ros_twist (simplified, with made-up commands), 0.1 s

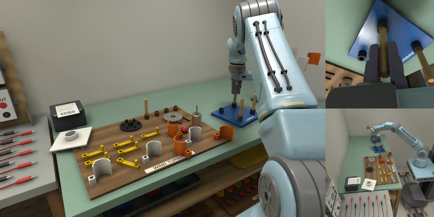R 577 -396 91, 0 -1 -100, -60 -80 1, 10. Base. Camera -38 291 417, 80 -43 -42, -48 -87 -3

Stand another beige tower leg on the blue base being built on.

twist: {linear: {x: -0.001, y: -0.001, z: -0.025}, angular: {x: 0.00, y: 0.00, z: 0.00}}
gripper: {position: 0.006}
cmd_vel: {linear: {x: 0.000, y: 0.000}, angular: {z: 0.00}}
